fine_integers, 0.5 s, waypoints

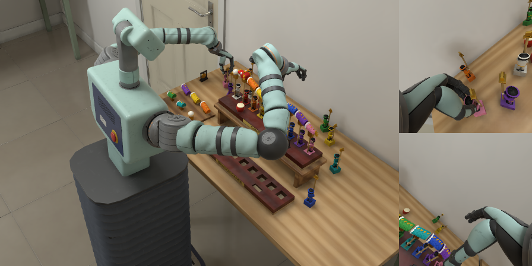R 502 -242 393, 18 0 -98, 98 0 18, 81, tips 13 -10 103, 20 89 104, 5 90 105. L 616 297 89, -17 -27 -95, -99 4 17, 16, tips 13 -24 104, 20 -53 105, 5 -53 105. Base. Camera -461 -1223 1381, 39 64 -67, 85 -53 -2
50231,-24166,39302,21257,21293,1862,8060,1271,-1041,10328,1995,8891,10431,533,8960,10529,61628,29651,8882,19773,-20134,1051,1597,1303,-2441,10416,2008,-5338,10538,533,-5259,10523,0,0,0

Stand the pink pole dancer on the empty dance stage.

50191,-24179,39320,21257,21291,1873,8060,1264,-1033,10330,1989,8886,10433,528,8960,10529,60898,28457,21652,19293,-20593,950,43,1338,-3393,10167,1967,-4870,10432,538,-4755,10317,0,0,0
